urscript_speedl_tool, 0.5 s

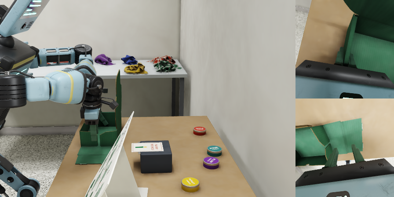R -209 487 1185, -1 99 14, 4 14 -99, 43. L -211 558 1512, 51 86 1, 2 0 -100, 9. Base. Camera 582, 0 28 96, 100 1 0

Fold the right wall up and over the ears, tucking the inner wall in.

speedl(in_tool([-0.001, 0.099, 0.078, -0.02, 0.00, 0.00]), a=5) # right
rq_move(149) # right
speedl(in_tool([0.000, 0.000, 0.000, 0.00, 0.00, 0.00]), a=5) # left
rq_move(255) # left
set_base([0.000, 0.000, 0.000])
